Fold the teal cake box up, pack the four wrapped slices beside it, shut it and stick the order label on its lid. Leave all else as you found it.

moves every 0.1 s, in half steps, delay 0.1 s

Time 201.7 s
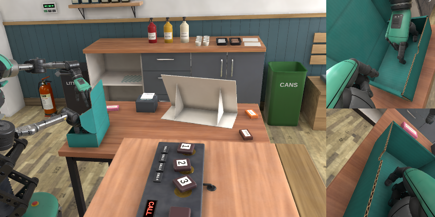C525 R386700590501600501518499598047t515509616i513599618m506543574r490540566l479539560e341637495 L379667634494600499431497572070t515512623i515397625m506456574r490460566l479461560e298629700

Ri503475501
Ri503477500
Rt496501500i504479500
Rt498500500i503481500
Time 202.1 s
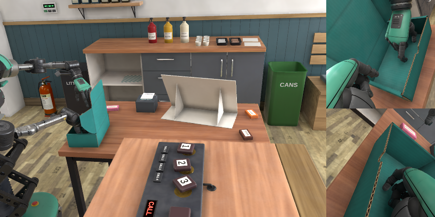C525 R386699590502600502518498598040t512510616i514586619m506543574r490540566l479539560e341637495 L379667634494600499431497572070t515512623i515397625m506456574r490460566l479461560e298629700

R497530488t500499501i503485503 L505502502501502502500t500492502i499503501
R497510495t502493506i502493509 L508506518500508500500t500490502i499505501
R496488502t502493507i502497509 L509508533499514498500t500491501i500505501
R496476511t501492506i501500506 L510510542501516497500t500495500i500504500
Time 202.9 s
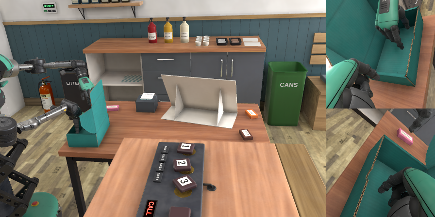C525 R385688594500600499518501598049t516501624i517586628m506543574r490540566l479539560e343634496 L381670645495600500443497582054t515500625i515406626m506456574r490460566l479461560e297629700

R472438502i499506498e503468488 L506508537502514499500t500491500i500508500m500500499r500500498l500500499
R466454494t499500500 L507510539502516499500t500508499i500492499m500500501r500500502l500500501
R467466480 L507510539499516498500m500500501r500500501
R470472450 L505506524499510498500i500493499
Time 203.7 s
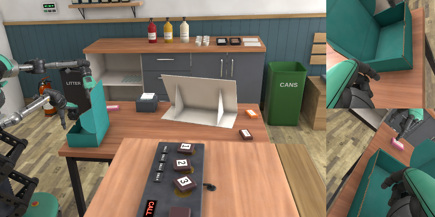C525 R376668577502600501521499598055t515499624i515594625m506543574r490540566l479539560e335625480 L383672655497600500455498589054t515500625i515406625m506457574r490460566l478460559e297630700

R519438425516528486500
R524436436516528486500
R526436442515530484500
R524436443517530484500
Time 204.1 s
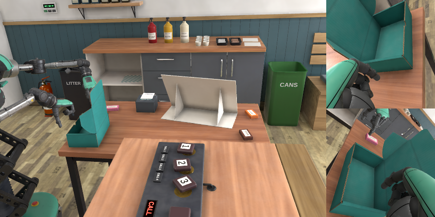C525 R381655561513599511539485591055t515499624i515594625m506543574r490540566l479539560e321620466 L383672656497600500455498589054t515500625i515406625m506457574r490460566l478460559e297630700

R524436443518530483500
R524438443517530485500
R525438444517530485500
R523438445517530484500
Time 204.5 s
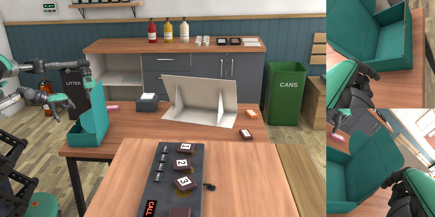C525 R387641550528594519556468577055t515499624i515594625m506543574r490540566l479539560e308615458 L383672655497600500455498589054t515500625i515406625m506457574r490460566l478460559e297630700

R523438445517530484500
R525436444518530483500
R525438444518530483500
R523438445517530484500
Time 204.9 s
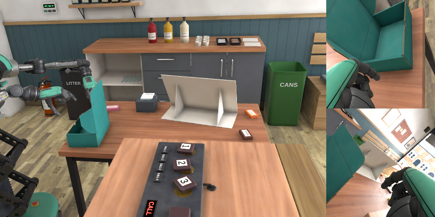C525 R393627538544587523566451557055t515499624i515594625m506543574r490540566l479539560e297611455 L383672655497600500455498589054t515500625i515406625m506457574r490460566l478460559e297630700

R523438445517530484500
R525438444517530484500
R524438447517530484500
R522444452516528486500
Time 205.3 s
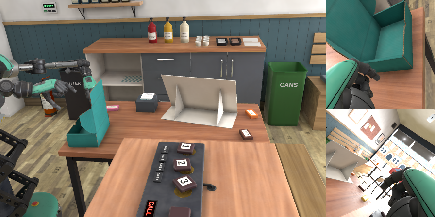C525 R399614526558578523570438535055t515499624i515594625m506543574r490540566l479539560e291609453 L383672655497600500455498589054t515500625i515406625m506457574r490460566l478460559e297630700

R519454460514522487500
R511472475507512492500
hold
R500498500500502500500
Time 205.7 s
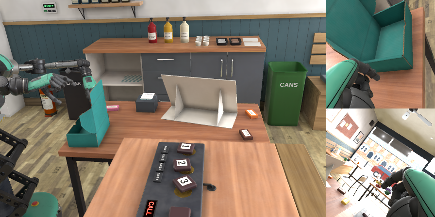C525 R403605519566572521569431521055t515499624i515594625m506543574r490540566l479539560e289608453 L383672655497600500455498589054t515500625i515406625m506457574r490460566l478460559e297630700

hold
hold
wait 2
R497500499 L497498499
R494500501 L497496497
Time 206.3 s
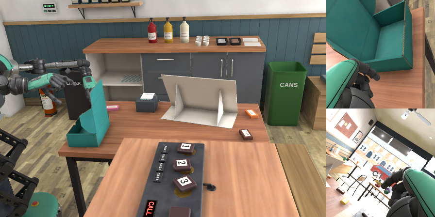C525 R403605520566572520569431521055t515499624i515594625m506543574r490540566l479539560e289608453 L383672655497600501455498589054t515500625i515406625m506457574r490460566l478460559e297630700

R494498501
R497498499 L497498499
hold
hold
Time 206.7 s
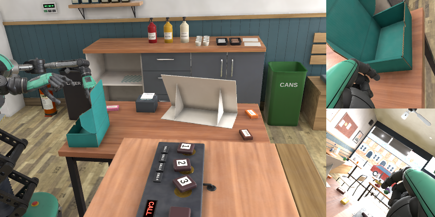C525 R402605519566572520569431521055t515499624i515594625m506543574r490540566l479539560e288608453 L383672655497600501455498589054t515500625i515406625m506457574r490460566l478460559e297630700

hold
B503507494
B509519481
B516533467
B520541460
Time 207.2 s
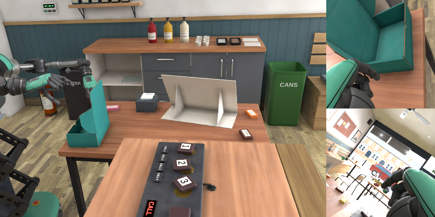C525 R401605518567572519569430519055t515499624i515594625m506543574r490540566l479539560e286608456 L385671654497600501457498590054t515500625i515406625m506457574r490460566l478460559e300630703

B520542460
B516534467
B509520480
hold
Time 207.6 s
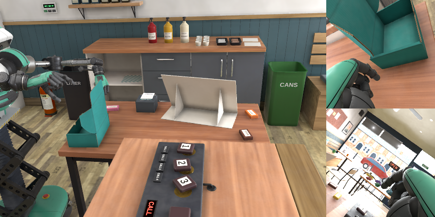C525 R401605524568572511571431512055t515499624i515594625m506543574r490540566l479539560e279608471 L400672660496600500468499595054t515500625i515406625m506457574r490460566l478460559e321630715

hold
hold
hold
hold
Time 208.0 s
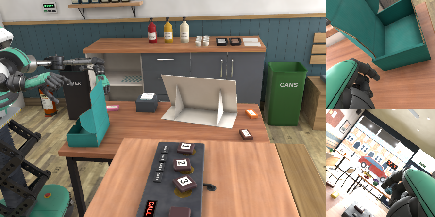C525 R400605520569572510571430510055t515499624i515594625m506543574r490540566l479539560e278608472 L401671658497600501469498595054t515500625i515406625m506457574r490460566l478460559e323630716

hold
hold
hold
hold
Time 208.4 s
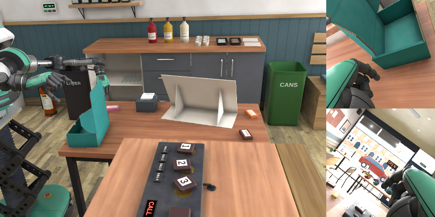C525 R401605522569572510571431510055t515499624i515594625m506543574r490540566l479539560e278608473 L401672659497600501469498595054t515500625i515406625m506457574r490460566l478460559e323630716

hold
L505504520499506498500
L511508539499514498500
L513510542499516498500
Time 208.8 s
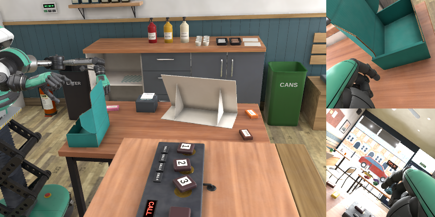C525 R400605522569572510571431510055t515499624i515594625m506543574r490540566l479539560e278608473 L401672660497600501470498596054t515500625i515406625m506457574r490460566l478460559e322630716

L512510536499516498500
L511508534500516500500
L511506534500514500500
L511506534499514498500
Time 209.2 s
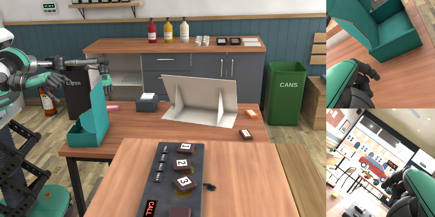C525 R400605522569572510571431510055t515499624i515594625m506543574r490540566l479539560e278608473 L404674668498600500482499598054t515500625i515406625m506457574r490460566l478460559e324631715

L510506537499514498500
L513508538499516498500
L513508538499516498500
L509506524502510499500
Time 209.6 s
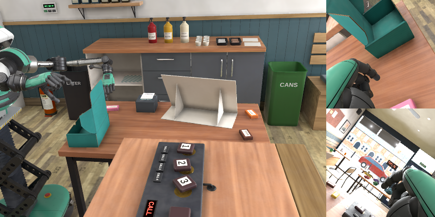C525 R400605522569572510571431510055t515499624i515594625m506543574r490540566l479539560e278608473 L407676676499600500493500600054t515500625i515406625m506457574r490460566l478460559e327631712

L502502510502504499500
hold
hold
hold
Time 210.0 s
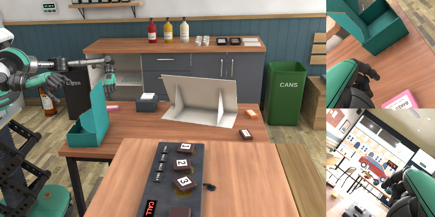C525 R400605522569572510571431510055t515499624i515594625m506543574r490540566l479539560e278608473 L408676680500600500498500600054t515500625i515406625m506457574r490460566l478460559e329631711

Lt500502500i501498500m500500504
Lt500505500i504494500m499495522
Lt500509499i506492499m499473543
Lt500510498i506492499m500448545
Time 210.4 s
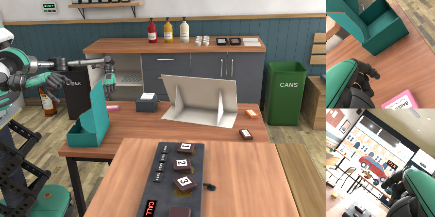C525 R400605522569572510571431510055t515499624i515594625m506543574r490540566l479539560e278608473 L408676680500600500498500600060t515504625i517402625m506456587r490460566l478460559e329631711

Li505494499m501447529
Lt500504499m501461509
Li502499500m501481500
hold
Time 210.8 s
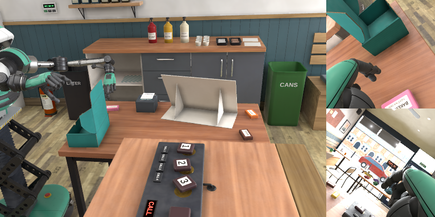C525 R400605522569572510571431510055t515499624i515594625m506543574r490540566l479539560e278608473 L408676680500600500498500600096t515512623i523394624m506399626r490460566l478460559e329631711

hold
L504528500t500489502i500505501m500506500
L510556498t500483502i500510501m500513500
L510574498t500484501i500512500m500513500
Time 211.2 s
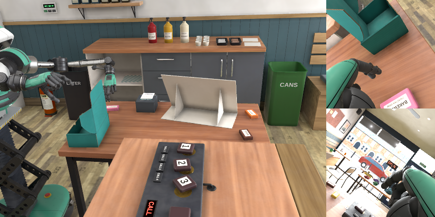C525 R400605522569572510571431510055t515499624i515594625m506543574r490540566l479539560e278608473 L408680680500600500498500600095t515508624i524397625m506397625r490460566l478460559e329632711

L508574498t500489500i500512500m500512500
L504566500t500496500i500505500m500505500e507516486
L500552500t500498500i500506500m500505500
L500530500t500496500i500502500m500501500
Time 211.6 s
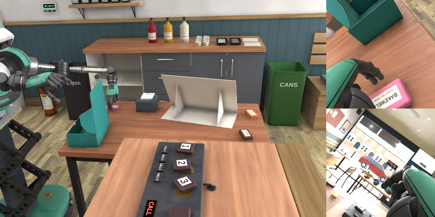C525 R400605522569572510571431510055t515499624i515594625m506543574r490540566l479539560e278608473 L410695680500600500498500600069t515494625i523410625m506410625r490460566l478460559e331637707

Lt500489500i500504500m500503500r500500499l501500499
Lt500499500i500501500m500501500r500500501l500501500
Lt500503500i500501500m500502500
L498500501t500499500i500503500m500502500r500500501l500500501
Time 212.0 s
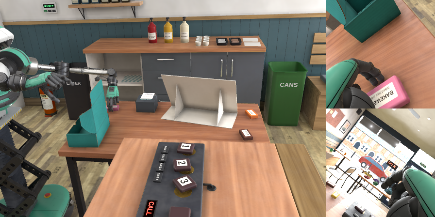C525 R400605522569572510571431510055t515499624i515594625m506543574r490540566l479539560e278608473 L410698679500600500498500600060t515488625i523413625m506413625r490460566l479461559e331638706

Li500505500m500505500
Lt500496500i500505500m500505500
Lt500496500i500505500m500505500
Lt500496500i500505500m500505500
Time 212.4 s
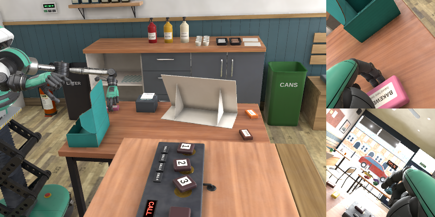C525 R400605522569572510571431510055t515499624i515594625m506543574r490540566l479539560e278608473 L410698680500600500498500600054t515487625i523418625m506418625r490460566l479461560e331638706

Li500505500m500505500
Lt500497500i500505500m500505500
Lt500496500i500505500m500505500
Lt500501500i501500500m501500500
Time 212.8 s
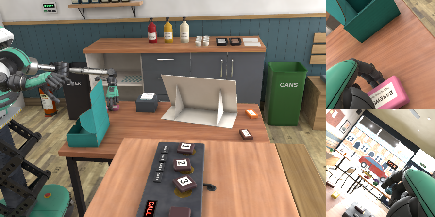C525 R400605522569572510571431510055t515499624i515594625m506543574r490540566l479539560e278608473 L410698680500600500498500600046t515484625i523423625m506423625r490460566l479461560e331638706

Lt500495499i500501500m500501500r500500499l500500499
Lt500490498i500503499m500503499r500500497l500500497
Lt501487498i499505499m499505499l501500497
Lt501489498r500500497
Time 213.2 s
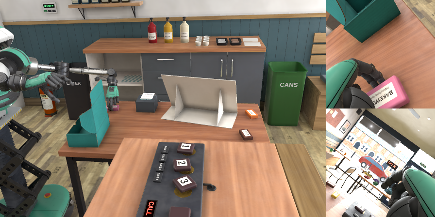C525 R400605522569572510571431510055t515499624i515594625m506543574r490540566l479539560e278608473 L410698680500600500498500600045t515483624i524423625m506423625r490460565l478461558e331638706

Li499507499m500507498r500500497l501499497
Lr500500497
Lt501489499r500500497
Lm500506499r500500497l500500498
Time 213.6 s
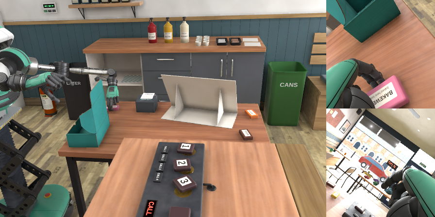C525 R400605522569572510571431510055t515499624i515594625m506543574r490540566l479539560e278608473 L410698680500600500498500600044t515483624i523424625m506424625r490460561l479460555e331638706

L500494500
L500470500r500499497l500500498
L499440498
L497420495500498500500
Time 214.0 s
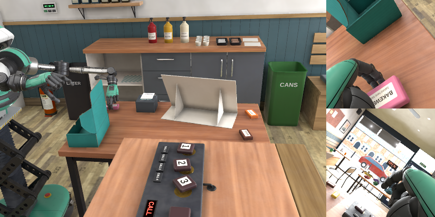C525 R400605522569572510571431510055t515499624i515594625m506543574r490540566l479539560e278608473 L410694680500600500498500600044t515483625i523424625m506424625r490460558l479460553e331637707

L494416492500494500500r500499499l500499499
L485440483500484500500
L480468472498478501500
L476486467498474501500r499499499l500499499
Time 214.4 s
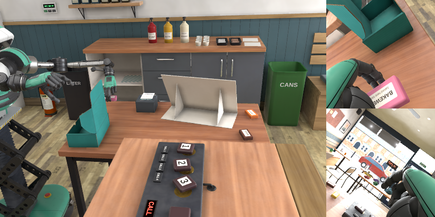C525 R400605522569572510571431510055t515499624i515594625m506543574r490540566l479539560e278608473 L408679676500600500490500599044t515483625i523424625m506424625r490459557l478459552e328633711

L473488466500472500500e464484532
L473486466500474500500e465484529
L473484466498474501500e469486523
L473486466498474501500
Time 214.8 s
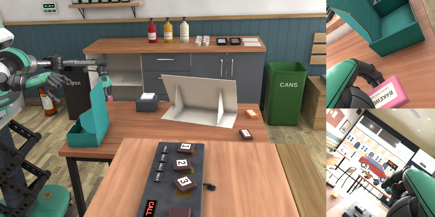C525 R400605522569572510571431510055t515499624i515594625m506543574r490540566l479539560e278608473 L402677669500600500470500596044t515483625i523424625m506424625r490458556l478458551e320630718

L473484466500474500500
L473486464500474500500
L473484464497474499500
L473484464498476501500
